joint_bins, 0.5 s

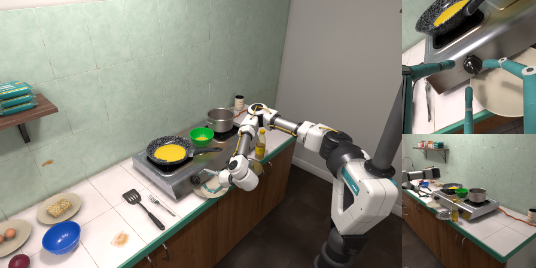R joints 92 52 -105 124 -151 107 87, 558 -344 123, 61 -61 -51, -66 -3 -75, 57, tips 0 -35 199, 30 18 199, -31 17 199. Torso joints 372. Base. Camera 563 686 1040, 1 -84 -54, -100 0 -1

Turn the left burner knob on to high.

137 119 104 125 129 123 144 84 128 128 128 128 128 128 128 128 128 128 128 128 128
